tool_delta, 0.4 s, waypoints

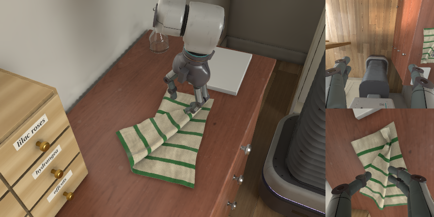R 26 556 575, -18 98 9, 78 20 -59, 36, tips 0 -27 145, 12 26 146, -12 26 147. L 399 276 345, 0 100 0, -89 0 45, 126, tips 0 75 145, 12 -74 147, -12 -74 147. Camera 634, -3 71 70, 100 4 0

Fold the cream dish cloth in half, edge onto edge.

R430453531484508550499t500500500i500500500m500500500 L500500500500500500500
